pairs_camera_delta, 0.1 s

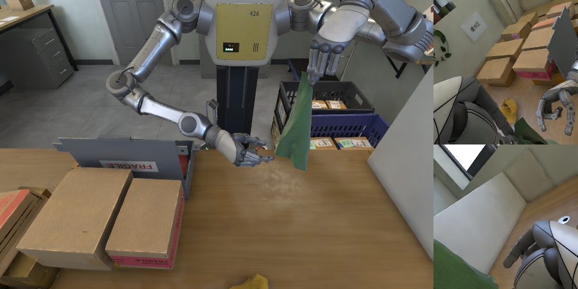R 144 16 656, 96 8 28, 16 68 -72, 30, tips 13 18 134, 17 83 136, 6 47 80, -11 43 71. L 229 -152 518, 1 72 69, 65 -53 54, 0, tips 17 -42 133, 18 -58 134, 7 -49 68, -11 -46 60. Base. Camera 682, -1 -72 -69

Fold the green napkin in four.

R: position x=+0 y=-1 z=+1 grip=+1 thumb thumb_x=+0 thumb_y=+1 thumb_z=+0 index index_x=+0 index_y=+0 index_z=+0 middle middle_x=+0 middle_y=+0 middle_z=+0 ring ring_x=+0 ring_y=+0 ring_z=+0 | L: position x=+0 y=+0 z=+0 rotation rx=+0.1 ry=+0.4 rz=+0.3 thumb thumb_x=+1 thumb_y=-10 thumb_z=-3 index index_x=+2 index_y=+10 index_z=-4 middle middle_x=+0 middle_y=+0 middle_z=+0 ring ring_x=+0 ring_y=+0 ring_z=+0 | base forward=+0 left=+0 turn_left=+0.0
